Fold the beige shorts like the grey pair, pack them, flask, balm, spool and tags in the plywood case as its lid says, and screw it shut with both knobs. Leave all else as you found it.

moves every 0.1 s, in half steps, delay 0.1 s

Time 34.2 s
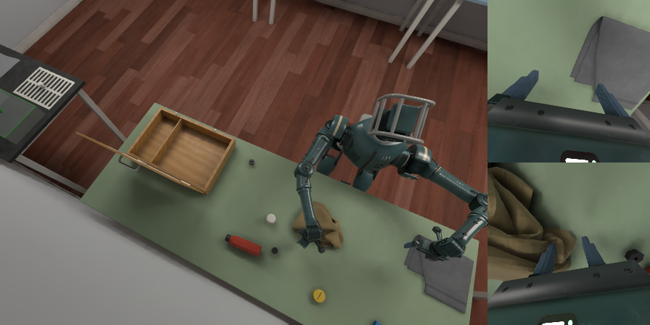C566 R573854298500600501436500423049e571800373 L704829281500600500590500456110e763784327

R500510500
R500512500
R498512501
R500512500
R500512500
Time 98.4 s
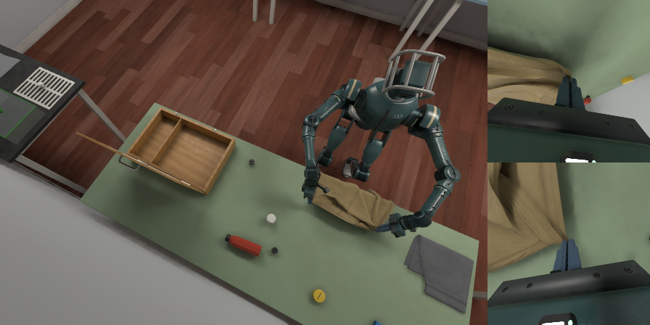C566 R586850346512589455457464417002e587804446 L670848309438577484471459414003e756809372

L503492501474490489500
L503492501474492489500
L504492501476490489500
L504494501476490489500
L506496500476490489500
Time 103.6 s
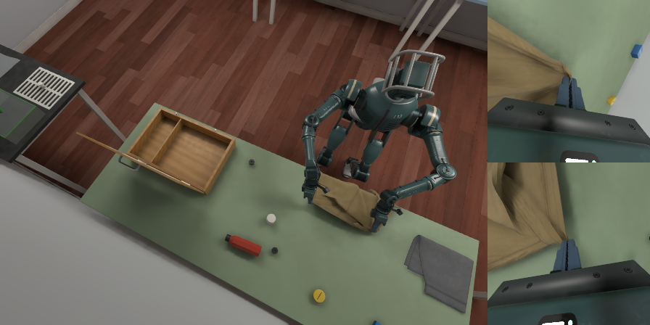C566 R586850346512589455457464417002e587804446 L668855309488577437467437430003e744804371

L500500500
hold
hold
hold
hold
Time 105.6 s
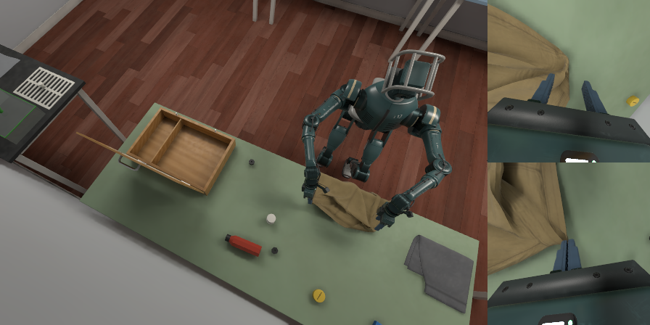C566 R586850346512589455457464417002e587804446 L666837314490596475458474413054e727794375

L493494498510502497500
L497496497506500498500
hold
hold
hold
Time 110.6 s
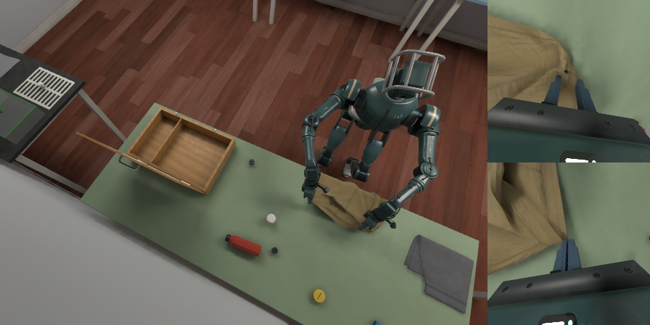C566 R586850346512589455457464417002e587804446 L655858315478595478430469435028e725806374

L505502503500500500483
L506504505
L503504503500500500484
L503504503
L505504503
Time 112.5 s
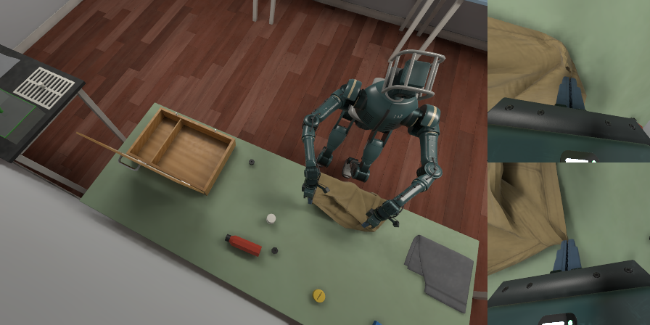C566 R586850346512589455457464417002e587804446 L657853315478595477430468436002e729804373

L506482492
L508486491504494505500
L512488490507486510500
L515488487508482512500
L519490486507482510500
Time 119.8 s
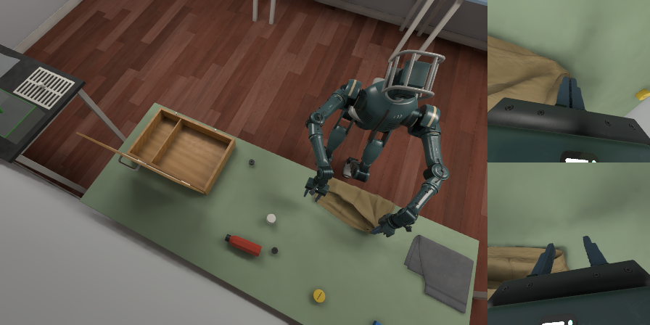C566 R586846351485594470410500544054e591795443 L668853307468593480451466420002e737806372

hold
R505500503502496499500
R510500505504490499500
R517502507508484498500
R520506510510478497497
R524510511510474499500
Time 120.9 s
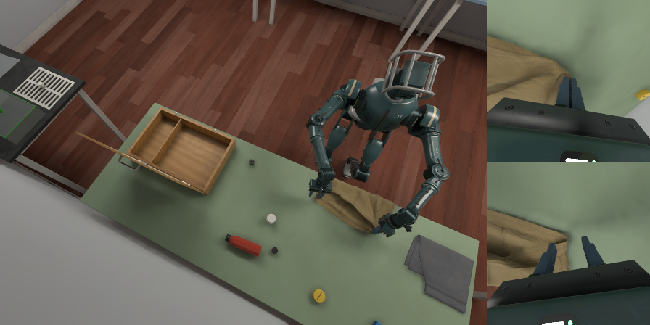C566 R595850356497598482400499509048e593798441 L667853307468593479451466420002e737806372

R516524505508484498500
R514528504504492499500
R509526501
R504520501
R503510501
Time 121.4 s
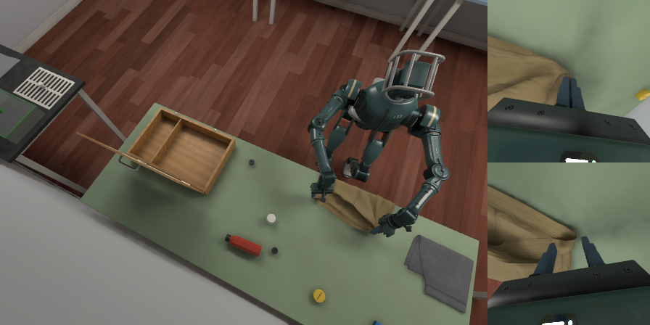C566 R599857357500599486400500498048e594801439 L667853307468593480451466420002e737806372

hold
R500500500
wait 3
R500502500
R500506500
R500508500
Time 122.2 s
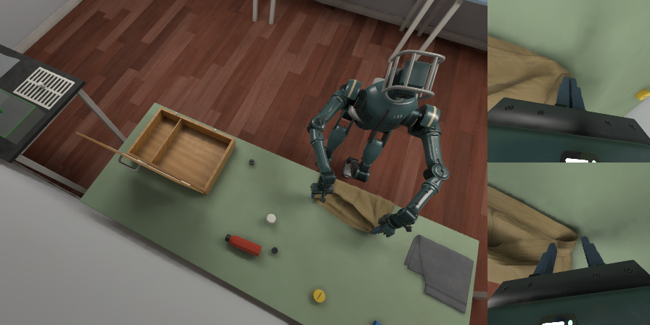C566 R599858357500599486400500498048e593801440 L668853307468593480451466420002e737806372

R499508498
R499510498
R500510500
R500508500
R500508500
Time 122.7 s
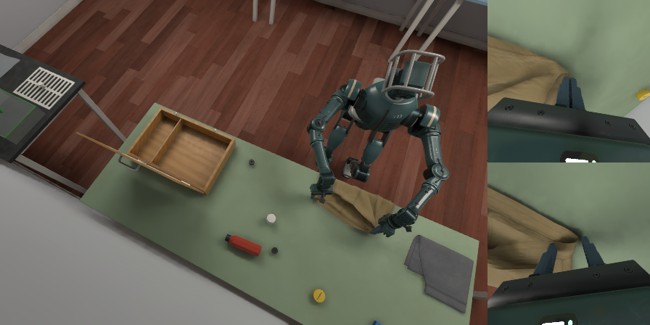C566 R599861357500599486400500498048e594802439 L667853307468593480451466420002e737806372

R500510500
R500510500
R500500500
hold
hold
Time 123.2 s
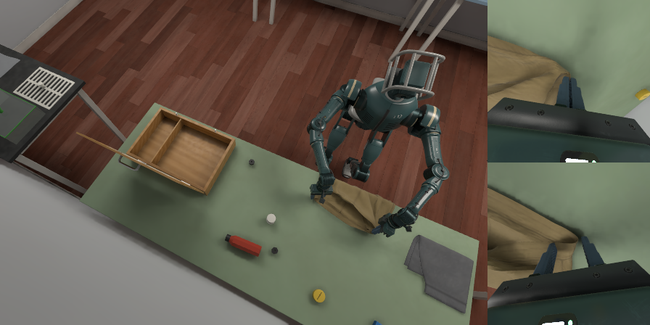C566 R599861357500599486400500498048e594803439 L667853307468593480451466420002e737806372

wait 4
R500502500
R500504500500500500492
hold
R497504499
hold
R498504501500500500490
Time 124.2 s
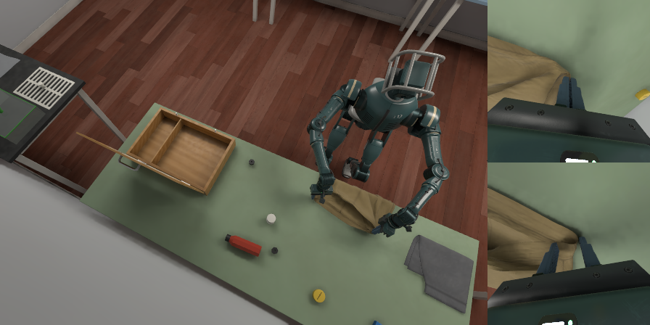C566 R599861356500599486400500498041e594803439 L668853307468593479451465420002e737806372

R498504501500500500490
R496504499
R494506500
R496506501501500502490
R496506501501502502490
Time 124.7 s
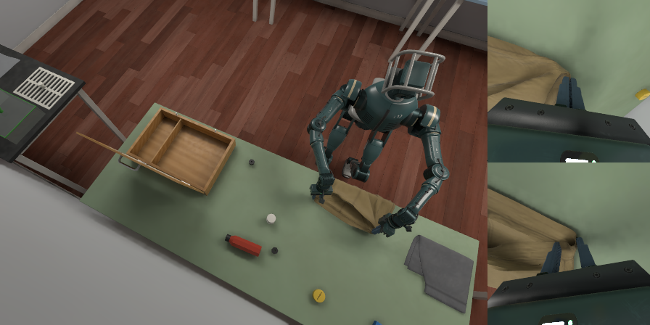C566 R599862356501599486400501498031e594803439 L668853307468593480451465420002e737806372

R494506500
R494506500501500502503
R496506499501500502492
R496506501501500502490
hold
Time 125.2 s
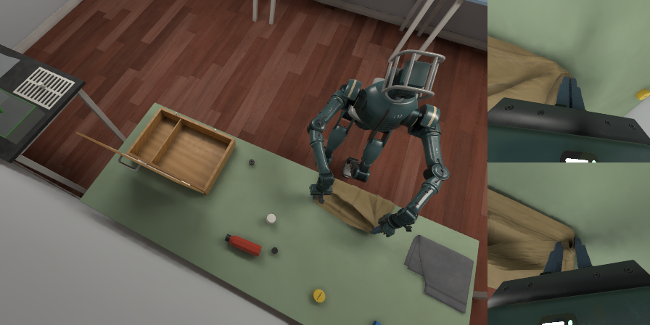C566 R599861356501599486400500498015e594803439 L668853307468593480451465420002e737806372

R494506500
R494506500500500500493
hold
hold
hold
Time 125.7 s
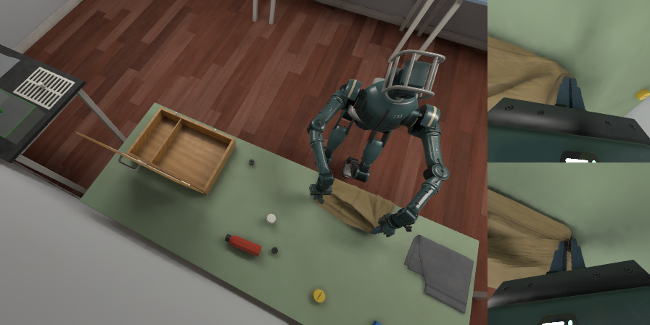C566 R599861356501599486400501498007e594803439 L668853307468593480451465420002e737806372

hold
R494506502
hold
R494506500
hold
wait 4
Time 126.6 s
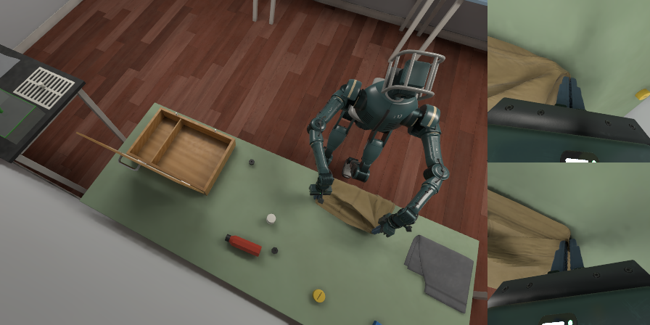C566 R598861356501599486400501498007e594803439 L668853307468593480451466420002e737806372

hold
hold
R496504501
hold
R496506501501500502495
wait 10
R495500497 L500498500
R492492496 L501494502
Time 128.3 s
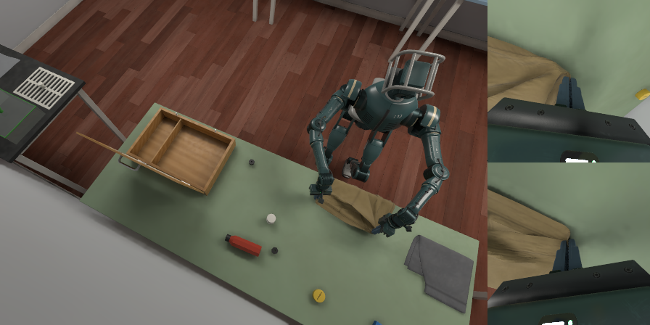C566 R598861356501599486400500498003e594803439 L667853307468593480451466420002e737806372

R489482493 L501488504
R489472491501500502500 L504484505
R489466491 L504480505498500501500
R489462493 L504478507
R490460495497506497500 L505476509501500502500
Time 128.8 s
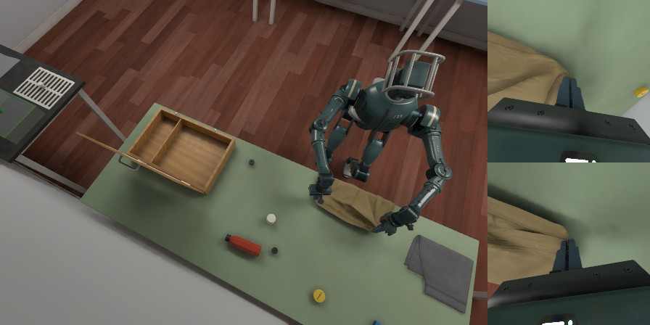C566 R595854354500599486400500498003e597800437 L668848309468592479451465420002e740804372

R492462496494512494500 L503474510504498505500
R491462499493516490500 L503472510504498507500
R493460498492518488500 L505470509506498506500
R493460498489520487500 L505470511506498506500
R493460498489522487500 L505470511506498506500
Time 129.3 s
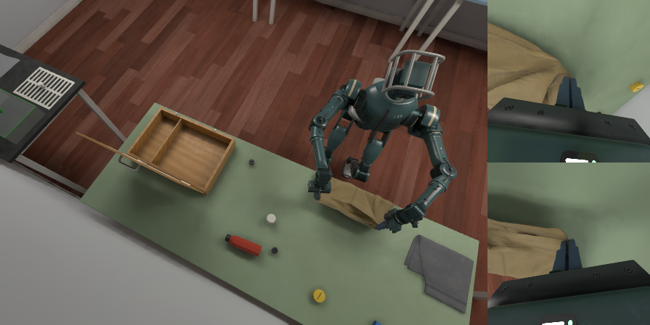C566 R594843353507597479401510513003e594796440 L669841311463591483454466418002e744801371

R494460500489522485500 L506468513507498508500
R494460502489520485500 L506466513507498508500
R494462502489518487500 L508466512506498506500
R494466502492518488500 L508468512506498505500
R496474501493514492500 L505474509504498505500
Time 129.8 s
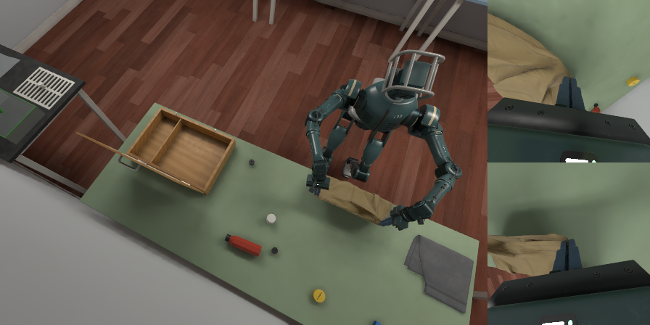C566 R592832354515593467408526530003e588794446 L671831315457589488458468415002e749799371

R496480501496510495500 L504482505
R498490501499506496500 L505492503e506490500
hold
R498500501
hold
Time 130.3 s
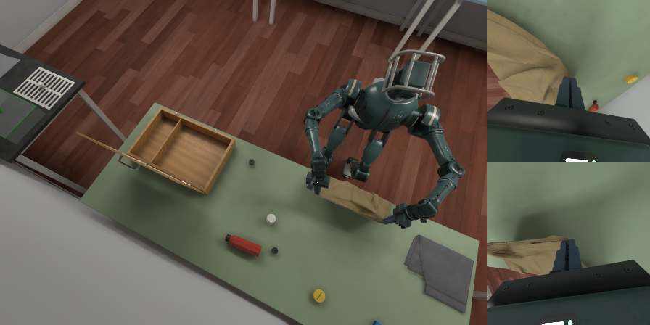C566 R592830354516592465410528533003e587793447 L672829316456589488459468415002e750798372

hold
hold
hold
hold
hold
hold
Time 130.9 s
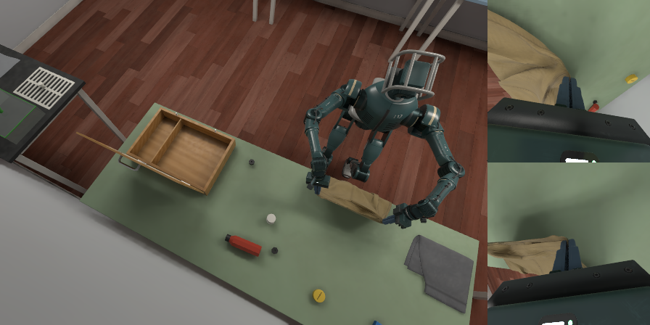C566 R592830354516592465410528533003e587793447 L672829316456589488459468415002e750798372

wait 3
R496500501 L501500497
R493500504 L503500497
R491500505498500501500 L506498498502498499500
R491498505 L510498497
L509498495
R490500503501502502500 L509500495
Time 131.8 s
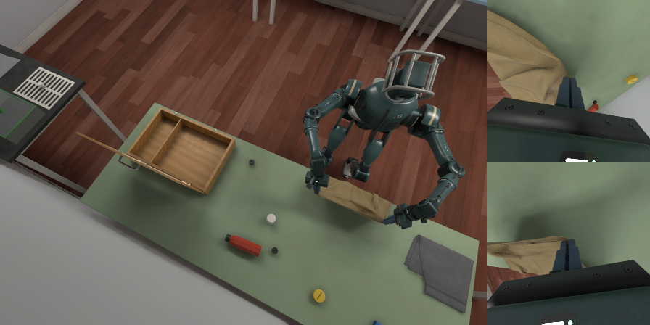C566 R591830355517592464410529532003e586793448 L672829316456589489459469414002e750798372

R490500503 L507500496
hold
hold
hold
hold
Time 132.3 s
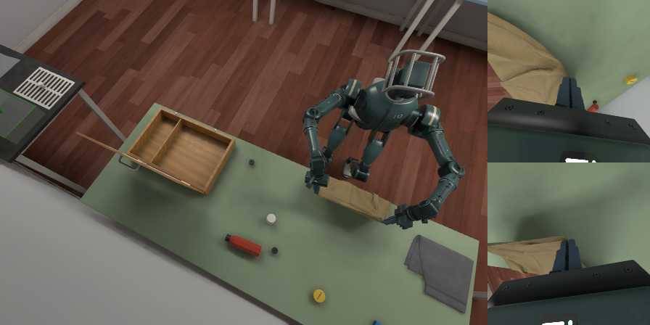C566 R591829355517592464410529532003e586793448 L673829315455589489459469414002e750798372

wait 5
R498494513 L511492507
R506486525 L517484520
R513478540 L525474534
R520472550 L530470543
R527468559 L535466552
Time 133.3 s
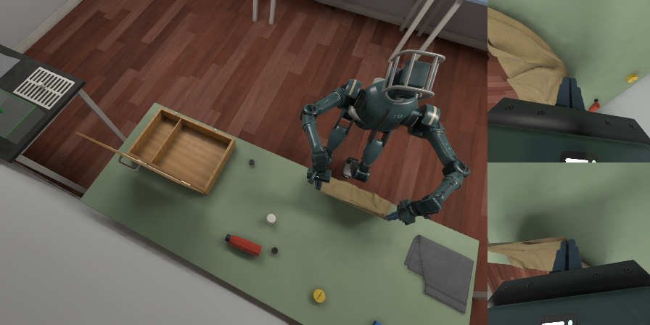C566 R595825362516592464410529532003e581791456 L677825323455589489459468414002e759797372

R529468564 L539466559497498499500e563488514
R529470566 L540468561e562486516
R531474566 L540472561e556488518
R531478566503502503500 L542476560e552490519
R532480568504500501500 L542478562501500497500
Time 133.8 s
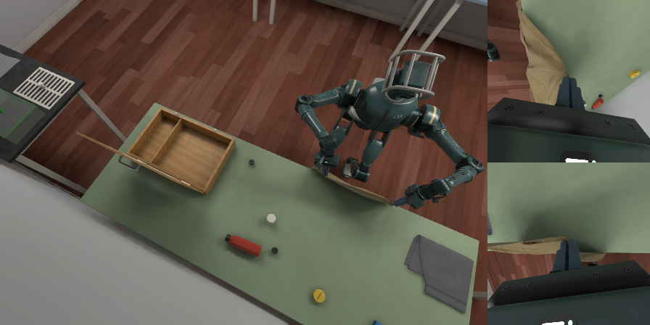C566 R604817379516592464410528533003e575788468 L686817339455588488460468414002e774794377

R534482569508500498500e488486542 L543480564506500498500
R535486571511500495500 L543484564511500496500
R537490570512500492500 L546486565513500496500
R537490570512500492500 L546488567513500496500
R534492567510500493500 L543490564511500496500
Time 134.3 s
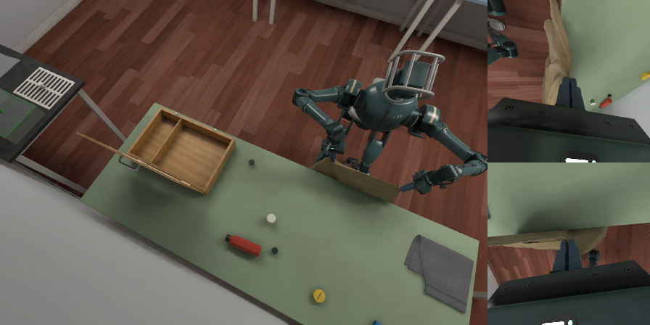C566 R615813397522593470412532534003e572786478 L696813358456590496459476412002e785794382

R532494561510500493500 L541492558511500496500
R524496549509502495500 L533494544510500497500
R516498537508500498500 L524498530508500498500e521496514
R507500521 L516498516
hold
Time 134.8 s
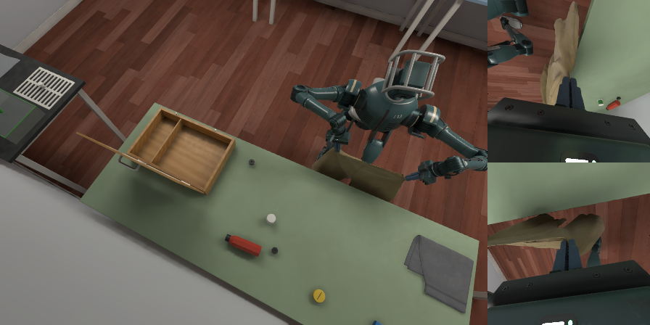C566 R621812408527593475413534536003e571786483 L703812368456590503458483411002e792795386

L504500499499500498500
L504500499
hold
hold
hold
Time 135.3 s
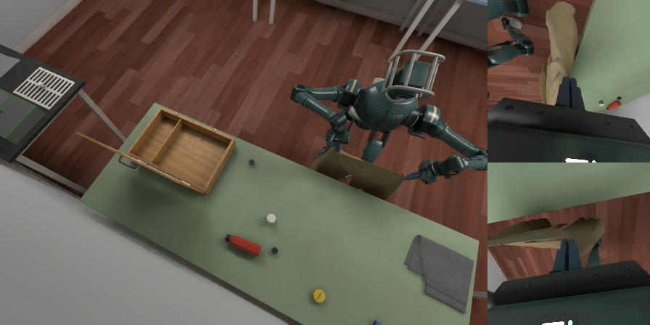C566 R621812408527593475413534536003e571786483 L703812369456590504458483411002e792795386

hold
hold
hold
hold
hold
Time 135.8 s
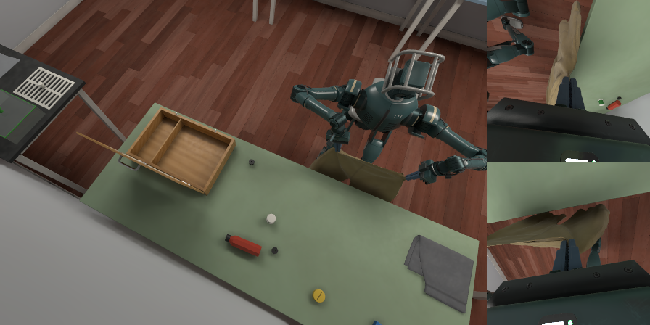C566 R621812408527593475413534536003e571786483 L703812369456590503458483411002e792795386

R497512503 L504510499
R496524501 L504522499
R496538501 L503538497
R494548502 L505548494
R494556500502502499500 L503554495
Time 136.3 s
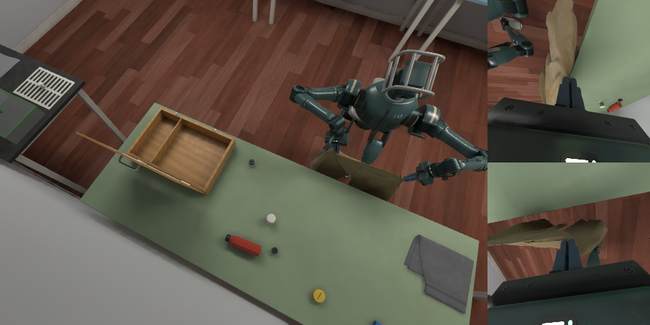C566 R621820408527593476413534536003e570790484 L703820368457590504458483411002e794798387

R493558498 L503556495
R492556496 L502556493
R492552496 L501552491
R490550495e499510503 L500548492501500496500
R489548493 L499546490e499508498
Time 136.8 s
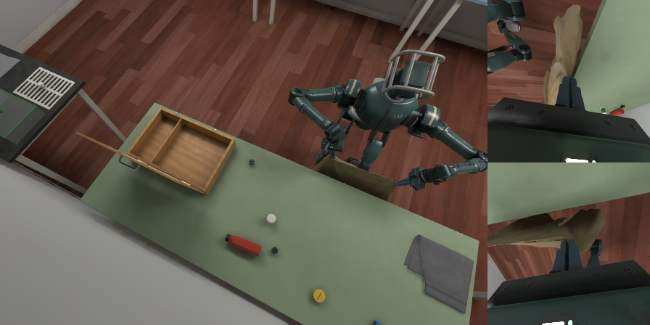C566 R620834406527593476414535537003e569795485 L702834367457590504458484411002e795803387

R488544487 L497544482e497508497
R483544480 L492544473e491510492
R477544467 L486542462e483512486
R473540460 L482538455e476510482
R470536457 L481534452e473510481
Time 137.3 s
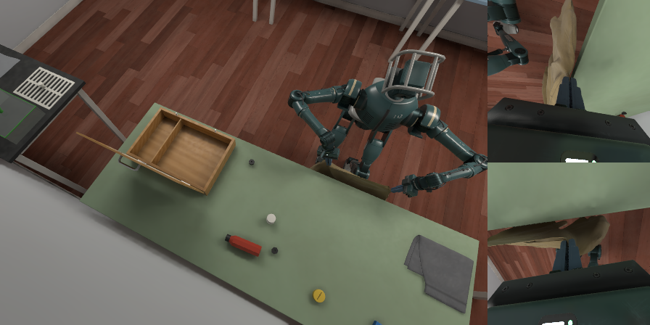C566 R616846399527593476414535537003e569798480 L698846360457590505457484411002e791805384

R469528455 L479528452497498499500e469508480
R469520455499500504500 L478520450496498499500e469504482
R469514455496500508500 L480512450494498500500
R469510455494500508500 L479508448489498499500
R469508453494502508500 L479506446487498500500
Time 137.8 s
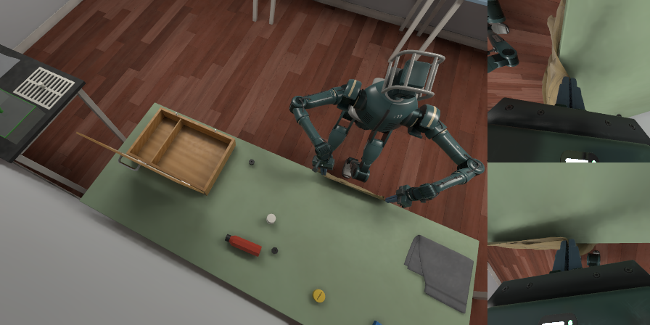C566 R609851385524593473412533535003e571800472 L691851346457590500458480412002e782807379

R466506450494502508500 L477506446489498499500
R465506448492502509500 L476506445487498500500
R465506448493502511500 L476504443487498500500
R467504448493502511500 L476502443487498500500
R469502447492500509500 L474502445490498501500e462494487
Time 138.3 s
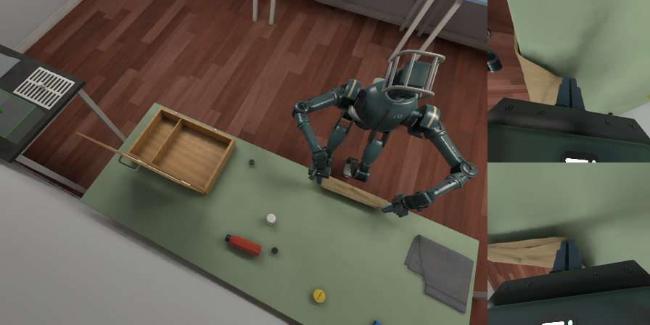C566 R601852372518593467411529534003e575801464 L684852333457590492458472414002e773808375

R469504449492500509500 L475502447490496501500
R469504449492502509500 L473500448489496499500
R469502449492504509500 L473502448492498496500
R469502449494504508500 L475502447492498496500
R469502449495504510500 L475502447491496497500
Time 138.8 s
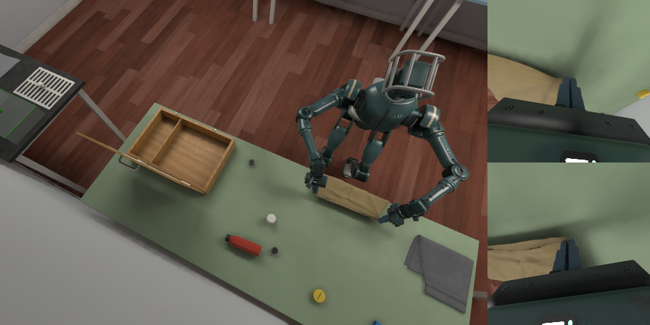C566 R594853359512591461409526534003e580802455 L677853319458590485459467415002e760808372

R469502449493504511500 L475502447491496497500
R470502451492504509500 L475502447492498496500
R472502452494504508500 L476502451492498496500
R474500456494504508500 L478502457493496498500
R479500467496502508500 L485500465
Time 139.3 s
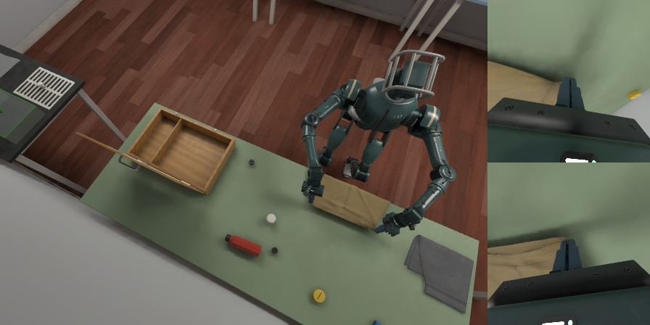C566 R587853346505590456409522535003e588804445 L670853306461589478460462416001e744808371

R485500478497502505500 L488500474496498499500
R492500488
L501500496497500499500
L503500497
L501500497
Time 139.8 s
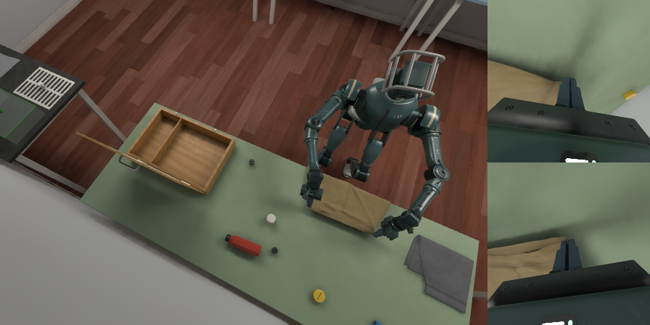C566 R585853343503589455409521535003e590804442 L668853303461589477460461417001e739808372

R496502501
hold
hold
hold
hold
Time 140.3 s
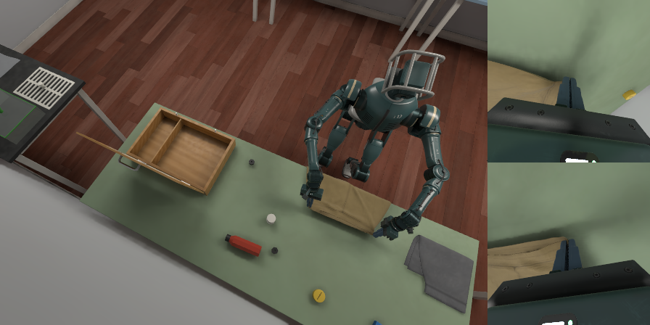C566 R585853343503589455409521535003e590804442 L668853303461589477460461417001e739808372

hold
hold
hold
hold
hold
